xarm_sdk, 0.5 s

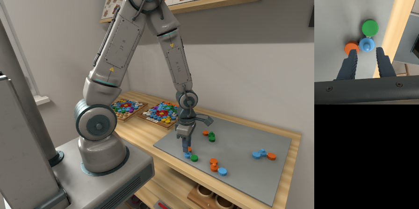R 351 -139 61, 0 0 -100, -96 -29 0, 32. Base. Camera -123 -471 524, 63 66 -41, 69 -72 -9
arm.set_servo_cartesian([350.5, -138.8, 61.5, 180.0, 0.3, -73.0])
arm.set_gripper_position(244)
base.move(0.0, 0.0, 0.0)

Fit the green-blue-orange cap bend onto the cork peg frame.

arm.set_servo_cartesian([350.4, -142.7, 48.3, 179.9, 0.2, -73.5])
